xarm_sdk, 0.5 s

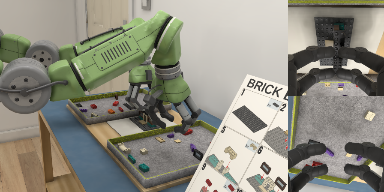R 523 -230 101, 22 10 -97, -43 90 0, 24, tips 18 -20 130, 18 20 130, -18 20 131, -18 -20 131. L 563 5 59, 0 -20 -98, 100 0 0, 3, tips 18 10 131, 18 -9 131, -18 -9 131, -18 8 131. Base. Camera 113 -865 425, 43 85 -31, 89 -45 1
right.set_servo_cartesian([523.3, -230.2, 100.5, 180.0, 14.2, -154.8])
right.set_gripper_position(165)
right.move_thumb(18.4, -20.4, 130.2)
right.move_index(18.4, 20.0, 130.5)
right.move_middle(-18.4, 19.7, 130.8)
right.move_ring(-18.4, -20.2, 130.5)
left.set_servo_cartesian([563.0, 4.9, 59.1, 179.8, 11.7, 90.1])
left.set_gripper_position(20)
left.move_thumb(18.4, 9.9, 130.9)
left.move_index(18.4, -9.0, 130.8)
left.move_middle(-18.4, -9.0, 130.8)
left.move_ring(-18.4, 8.4, 130.8)
base.move(0.0, 0.0, 0.0)

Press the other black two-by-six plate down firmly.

right.set_servo_cartesian([522.6, -229.8, 101.1, 180.0, 14.2, -154.8])
right.move_index(18.4, 19.6, 130.4)
right.move_middle(-18.4, 19.0, 130.4)
right.move_ring(-18.4, -19.5, 130.4)
left.set_servo_cartesian([558.2, 2.7, 31.1, 179.9, 9.0, 90.1])
left.set_gripper_position(4)
left.move_thumb(18.4, 5.4, 128.9)
left.move_index(18.4, -1.6, 127.7)
left.move_middle(-18.4, -1.9, 128.1)
left.move_ring(-18.4, 1.4, 128.1)
base.move(0.1, 0.0, 0.0)
